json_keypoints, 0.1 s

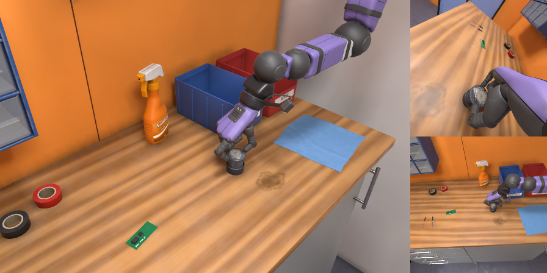R 440 -276 924, -7 9 -99, 75 -65 -11, 21, tips 16 20 106, 16 80 106, 7 32 70, -8 29 64, -17 31 56. Base. Camera 1142 -131 1501, -77 -25 -59, -32 95 1
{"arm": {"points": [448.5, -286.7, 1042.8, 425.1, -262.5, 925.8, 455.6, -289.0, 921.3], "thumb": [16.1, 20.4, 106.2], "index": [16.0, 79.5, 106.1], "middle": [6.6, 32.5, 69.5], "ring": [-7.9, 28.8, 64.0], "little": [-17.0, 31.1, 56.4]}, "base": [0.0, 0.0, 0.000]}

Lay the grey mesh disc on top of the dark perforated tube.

{"arm": {"points": [448.5, -286.8, 1042.6, 425.2, -262.8, 925.6, 455.3, -288.8, 921.2], "thumb": [16.6, 19.9, 106.7], "index": [16.1, 79.6, 107.6], "middle": [6.6, 32.2, 70.1], "little": [-16.2, 31.1, 57.3]}, "base": [0.1, 0.2, 0.000]}
